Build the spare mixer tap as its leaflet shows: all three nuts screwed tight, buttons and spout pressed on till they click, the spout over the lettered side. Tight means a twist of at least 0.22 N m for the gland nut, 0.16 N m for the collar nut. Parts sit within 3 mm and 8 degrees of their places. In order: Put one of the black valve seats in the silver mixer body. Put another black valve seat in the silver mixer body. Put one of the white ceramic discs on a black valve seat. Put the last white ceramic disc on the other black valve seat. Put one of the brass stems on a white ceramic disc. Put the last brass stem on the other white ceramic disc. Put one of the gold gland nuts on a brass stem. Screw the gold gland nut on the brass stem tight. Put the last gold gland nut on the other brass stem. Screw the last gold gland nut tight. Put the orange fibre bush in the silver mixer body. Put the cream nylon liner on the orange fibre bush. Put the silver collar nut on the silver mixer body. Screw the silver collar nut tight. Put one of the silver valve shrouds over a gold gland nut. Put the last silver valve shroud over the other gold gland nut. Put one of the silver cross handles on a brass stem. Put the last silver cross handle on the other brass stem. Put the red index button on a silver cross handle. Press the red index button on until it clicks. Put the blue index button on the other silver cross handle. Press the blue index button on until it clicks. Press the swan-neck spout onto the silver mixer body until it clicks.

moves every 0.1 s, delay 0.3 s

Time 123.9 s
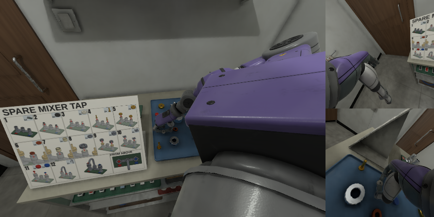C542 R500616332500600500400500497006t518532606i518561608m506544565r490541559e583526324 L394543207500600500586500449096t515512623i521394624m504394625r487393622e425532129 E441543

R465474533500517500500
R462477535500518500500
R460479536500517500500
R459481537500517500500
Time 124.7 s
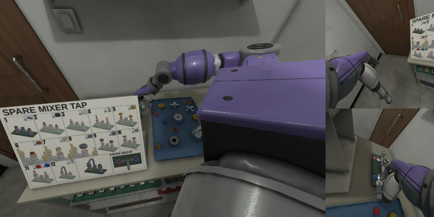C542 R473594357500600499408501539006t518532606i518561608m506544565r490541559e570531334 L394543207500600500586500449096t515512623i521394624m504394625r487393622e425532129 E440543

R471514527501514500500
R482520517501510500500
R493520506501505500500
R499514501501502500500
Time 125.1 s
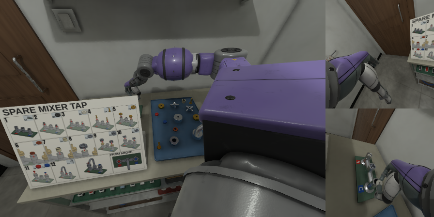C542 R459593371500600499420501560006t518532606i518561608m506544565r490541559e554536342 L394543207500600500586500449096t515512623i521394624m504394625r487393622e425532129 E440543

hold
R501502500
hold
hold
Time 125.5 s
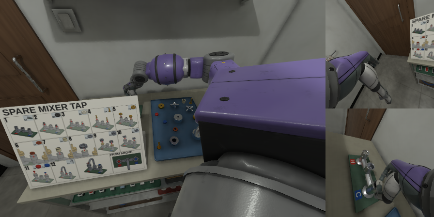C542 R455599374500600500425501566006t518532606i518561608m506544565r490541559e547539344 L394543207500600500586500449096t515512623i521394624m504394625r487393622e425532129 E440543

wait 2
R500501500498500496500e493497502
R500502500496500492500
R499502500497500492500
R500504500498500495500
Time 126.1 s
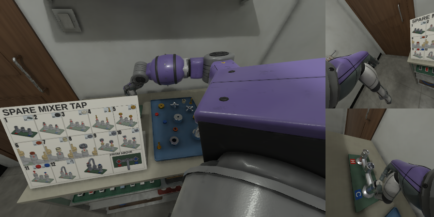C542 R456600373501600500425501566006t518532606i518561608m506544565r490541559e546539344 L394543207500600500586500449096t515512623i521394624m504394625r487393622e425532129 E441543

R500505500
R500505500t500501499i500497499r500501499
R500503500i500499500r500500499
Rt500499500i500501501r500499500
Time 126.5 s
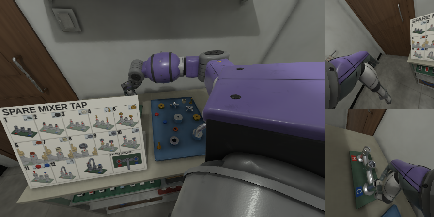C542 R456600373510599496425510566006t518532606i518561608m506544565r490541559e543539345 L394542207500600500586500449096t515512623i521394624m504394625r487393622e425532129 E441543

Ri500502501r500499501
Rt500498500i500503500
Rt500497500i500504501
Ri499505501
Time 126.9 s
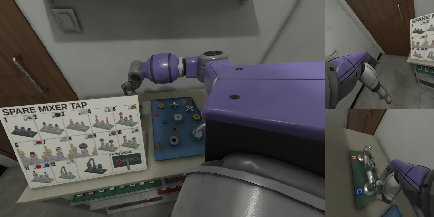C542 R456601374510599496425510566006t518531606i518561607m506544565r490541558e543539345 L394542207500600500586500449096t515512623i521394624m504394625r487393622e425532129 E440543

Ri499505502
Ri499505502
R500500500
Ri499504502
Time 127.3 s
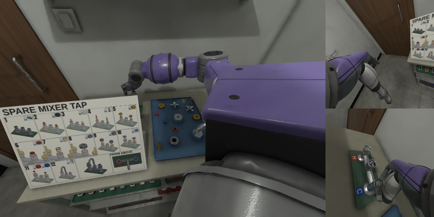C542 R456601373510599496425510566011t518528606i518563607m506544565r490541559e543539345 L394542207500600500586500449096t515512623i521394624m504394625r487393622e425532129 E440543

R500499500
hold
Rm500500502r500500502
R500499500i500499500m500500505r500499504
Ri500498499m500500506r500499505
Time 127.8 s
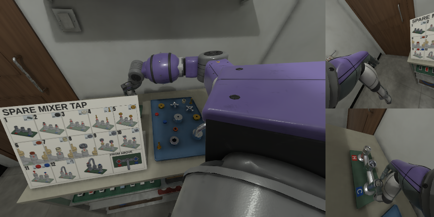C542 R456601373510599496425510566013t518528607i517568608m506544565r490541559e543539345 L394542207500600500586500449096t515512623i521394624m504394625r487393622e425532129 E440543

Rm500500506r500500504
Rr500500503
hold
R502498500t499502500i500497500m500500501
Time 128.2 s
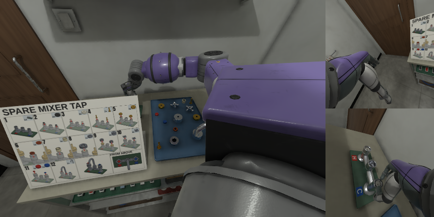C542 R456601373510599496425510566013t518528607i517567608m506544571r490540564e543539345 L394542207500600500586500449096t515512623i521394624m504394625r487393622e425532129 E440543

R507491502500501500500t499502499i500498499
R515483504500502500500t500503499i501497499m500500497r500500497
R531484507501504501500t500499500i500499500m500500501r499500500
R546490510501506501500t500501500i500498500m500501500r500500499
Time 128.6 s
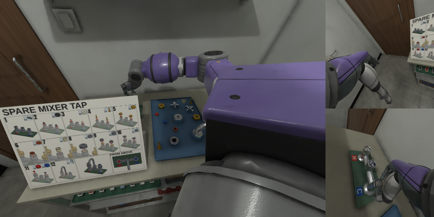C542 R456601373510599496425510566012t518528607i517566608m506543574r490540566e543539345 L394542207500600500586500449096t515512623i521394624m504394625r487393622e425532129 E440543

R554497511501509501500t500500501i500500501m500500502r500500502
R555500512501510502500t500501500i500498500r500500501
R554502512501510502500i500501500m500500501
R556503512501510501500
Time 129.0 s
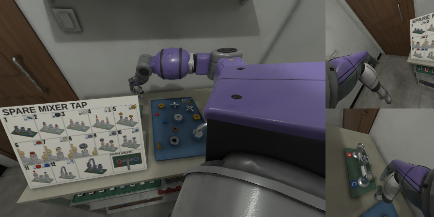C542 R468595376509600496429509570009t517529606i518564607m506543573r490540565e554536342 L394542207500600500586500449096t515512623i521394624m504394625r487393622e425532129 E441543

R555504512500509501500i500501500
R555504512500508501500e533492476
R555504513501508501500
R554505512501508501500
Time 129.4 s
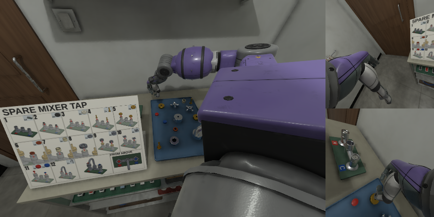C542 R490595381506600497439506579008t517531606i518564608m506543574r490540566e571531334 L394542207500600500586500449096t515512623i521394624m504394625r487393622e425532129 E441543

R555506512501509501500
R554506512501510502500
R554508512502511502500e518495479
R553510511502511501500e515498482
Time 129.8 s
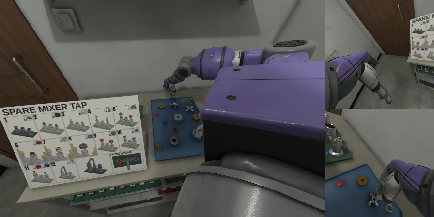C542 R513597386504600498449504586008t517531606i518564608m506543574r490540566e583527325 L394542207500600500586500449096t515512623i521394624m504394625r487393622e425532129 E440543

R551512511501508501500e511499486
R545515510501505501500e506500492
R531518507e503502496
R515517503500502500500
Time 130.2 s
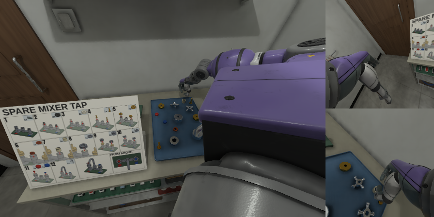C542 R535601391501600500462501593008t517531606i518564608m506543574r490540566e590525316 L394543207500600500586500449096t515512623i521394624m504394625r487393622e425532129 E441543

R503511501
hold
hold
R500500500
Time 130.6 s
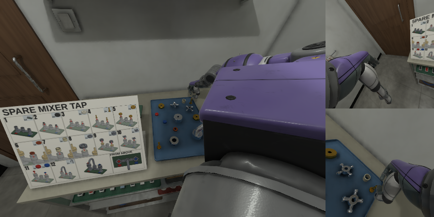C542 R548607394499600500467500594008t517531606i518564608m506543574r490540566e592526314 L394542207500600500586500449096t515512623i521394624m504394625r487393622e425532129 E440543

hold
hold
R500506501
R501512501
R501515501
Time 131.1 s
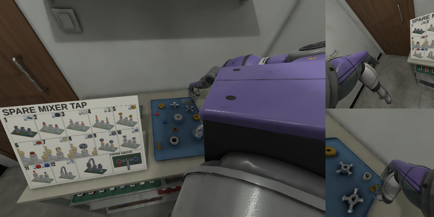C542 R548608394500600500467500595008t517531606i518564608m506543574r490540566e591526315 L394542207500600500586500449096t515512623i521394624m504394625r487393622e425532129 E440543

R500514500
R500511500
R500508500
hold
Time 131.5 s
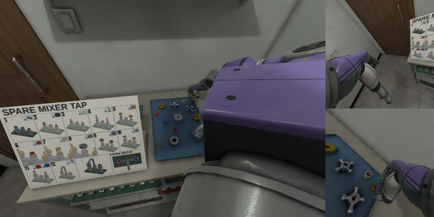C542 R548614394500600500467500595008t517531606i518564608m506543574r490540566e590527317 L394542207500600500586500449096t515512623i521394624m504394625r487393622e425532129 E440543

hold
R500500500
Rt500505500i500495500
hold
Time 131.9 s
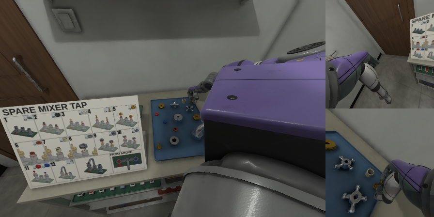C542 R548616394500600500467500595008t517531606i518564608m506543574r490540566e589528317 L394542207500600500586500449096t515512623i521394624m504394625r487393622e425532129 E440543

Ri500495500
Ri500495500
Ri500495500
Rt501501500i501495500
Rt500499500i500499499
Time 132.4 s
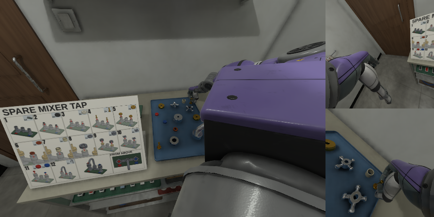C542 R548616394500600500467500595001t517535606i518559608m506543574r490540566e589528317 L394542207500600500586500449096t515512623i521394624m504394625r487393622e425532129 E440543

Rt501502498i501498497m500500498r500501498
Ri500497497m500500497r500500497
Rt501505498i501496499m500500497r500500497
Rm500500497r500500497
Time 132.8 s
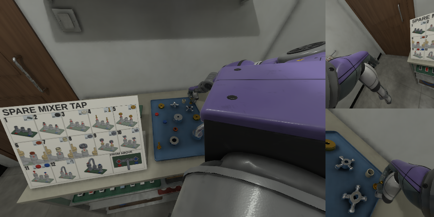C542 R548616394500600500467500595000t517534606i519556608m506543574r490540566e589528317 L394542207500600500586500449096t515512623i521394624m504394625r487393622e425532129 E440543

Rt500504499m500500497r500500497
Ri500496498m500500497r500500497
R500498500m500500497r500501497
R500494500m500500497
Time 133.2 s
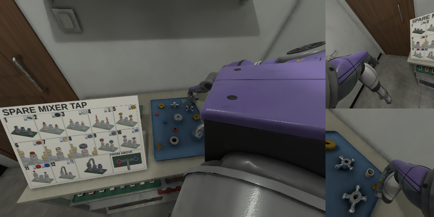C542 R548616394500600500467500595000t518536606i519555608m506544570r490541561e589528317 L394542207500600500586500449096t515512623i521394624m504394625r487393622e425532129 E440543

R497485500
R492474498501499500500m500500497r500501498
R480468496501498500500
R464469494501497500500e501500499
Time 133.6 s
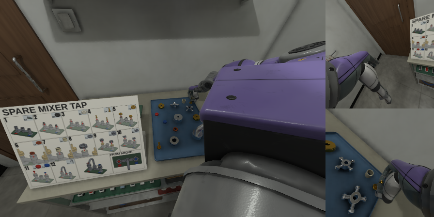C542 R548613394500600500467500595000t518536606i519555608m506544566r490541558e590527317 L394542207500600500586500449096t515512623i521394624m504394625r487393622e425532129 E440543

R452475492501496500500
R446481491502495500500
R446486491502495499500
R444488491501495499500
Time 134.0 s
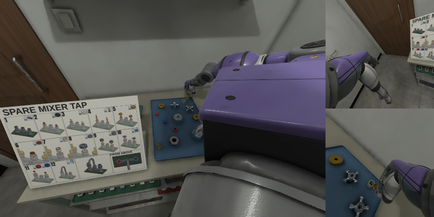C542 R538602393500600501465499593000t518536606i519555608m506544564r490542556e591525315 L394543207500600500586500449096t515512623i521394624m504394625r487393622e425532129 E440543

R443490490501495500500
R443493490501495500500
R442493490501496500500
R445494491501496500500
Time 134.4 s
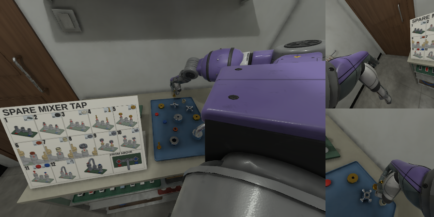C542 R515596389501600503458497591000t518536606i519555608m506544564r490542556e585527322 L394543207500600500586500449096t515512623i521394624m504394625r487393622e425532129 E440543

R443493490502496501500
R443493490502496500500
R443493490501496500500
R444493491501496500500
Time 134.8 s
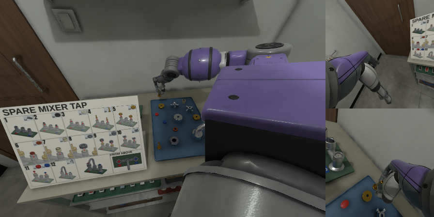C542 R492593385500600505453496588000t518536606i519555608m506544564r490542556e574531332 L394543207500600500586500449096t515512623i521394624m504394625r487393622e425532129 E440543

R443493490502496500500
R443493490502496500500e452506515
R444494490502496500500e451502512
R443494490502496500500e448502509
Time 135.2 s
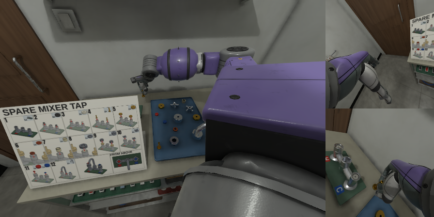C542 R465590380500600507447494585000t518536606i519555608m506544564r490542556e553536342 L394543207500600500586500449096t515512623i521394624m504394625r487393622e425532129 E440543

R445495490502495500500
R445497490502494500500
R445500490502495500500
R447504491501497500500
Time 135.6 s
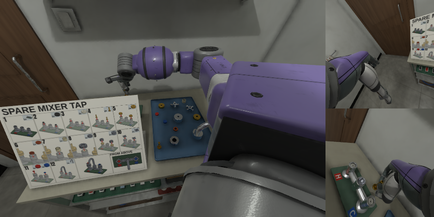C542 R445587377500600509443492582000t518536606i519555608m506544564r490542556e538536346 L394542207500600500586500449096t515512623i521394624m504394625r487393622e425532129 E441543

R458509493501498500500
R475514496501498501500
R492513499
R499508500
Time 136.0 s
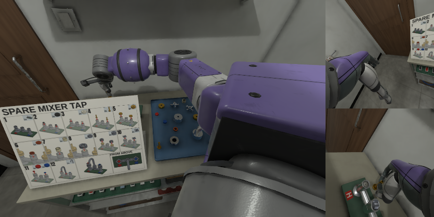C542 R423588373500599511438492578000t518536606i519555608m506544564r490542556e517538345 L394542207500600500586500449096t515512623i521394624m504394625r487393622e425532129 E440543

hold
hold
R500500500
hold
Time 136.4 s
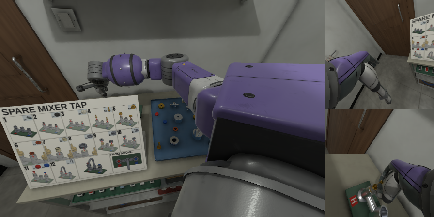C542 R419592372499599512437491577000t518536606i519555608m506544564r490542556e510541344 L394542207500600500586500449096t515512623i521394624m504394625r487393622e425532129 E440543

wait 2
R501502500497500501500
R503503500495500503500
R503504500495500503500
R501505500
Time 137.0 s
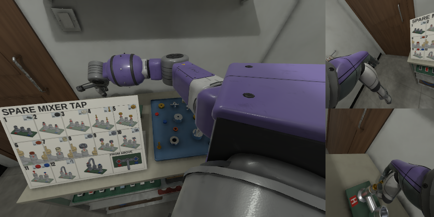C542 R419592372499599511437491577000t518536606i519555608m506544564r490542556e511541344 L394542207500600500586500449096t515512623i521394624m504394625r487393622e425532129 E440543

R500507499
R500507499t500503499i501497499m500501500
Rt500501500i500499500
Rt500499500i500501500m500499500
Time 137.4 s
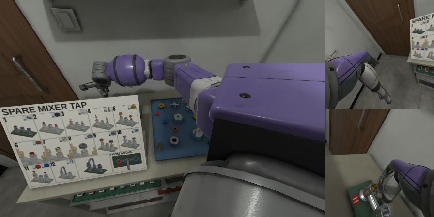C542 R419594372496600506437493578000t518536606i519555608m506544564r490542556e512542344 L394542207500600500586500449096t515512623i521394624m504394625r487393622e425532129 E440543

Rt500499500m500499500
Rt500498500i500502499
Rt500497500i499502500
Rt500495501i499504500
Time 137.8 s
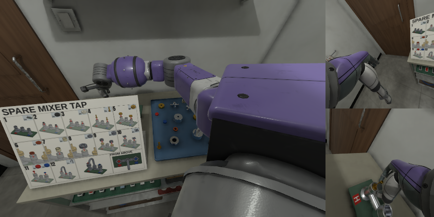C542 R420596372496600506437493578000t518535606i519556608m506544564r490542556e512542344 L394542207500600500586500449096t515512623i521394624m504394625r487393622e425532129 E440543

Rt500498500i499505500m500500503r500499503
Rm500500506r500499505
Rm500500506r500499505
Rm500500506r500499505
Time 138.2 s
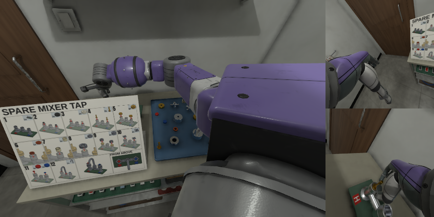C542 R420596372496600506437493578006t517530607i518560608m506543564r490542556e512542344 L394542207500600500586500449096t515512623i521394624m504394625r487393622e425532129 E440543

R500499500m500500505r500499505
R500498500m500500502
R500497500m500501502
hold
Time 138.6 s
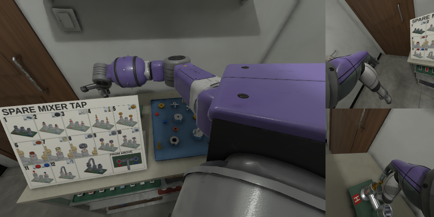C542 R420596372496600506437493578007t517531606i518563608m506543572r490540563e512542344 L394542207500600500586500449096t515512623i521394624m504394625r487393622e425532129 E440543

R500499500
hold
hold
R501487499500499500500e502491501
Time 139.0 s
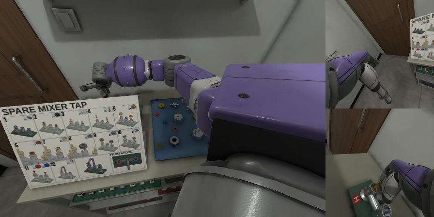C542 R420595372496600506437493578008t517531606i518563608m507544574r490540566e512542344 L394542207500600500586500449096t515512623i521394624m504394625r487393622e425532129 E440543

R503474497500497500500t500499500i500501500
R511466492500494500500
R520468485500491500500
R525468482500487499500
R527471480499483499500
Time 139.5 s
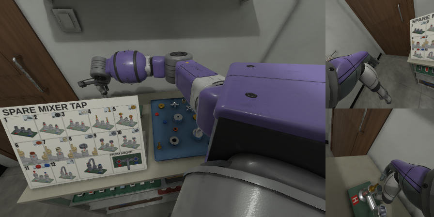C542 R420589371496600506435493576008t517530606i518564608m507544574r490540566e513539344 L394543207500600500586500449096t515512623i521394624m504394625r487393622e425532129 E440543

R529472478499481499500
R533470474499481499500
R536470472500481499500
R537471471499481498500
